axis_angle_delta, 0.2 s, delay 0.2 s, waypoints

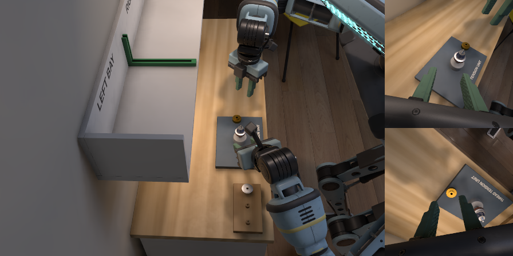R 476 -143 137, 5 6 -100, -72 70 0, 35. L 490 61 123, 28 -74 -62, -94 -34 -1, 42. Base. Camera 582 700 1020, 5 -62 -78, -100 -1 -6

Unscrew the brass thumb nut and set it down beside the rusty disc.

right position: 0.4 0.4 -0.4; rotation: 0.76 -0.62 0.17 8.9; gripper: 4.0
left position: 0.0 0.0 0.0; rotation: -0.95 -0.26 -0.15 0.1
base: 0.0 0.0 0.0
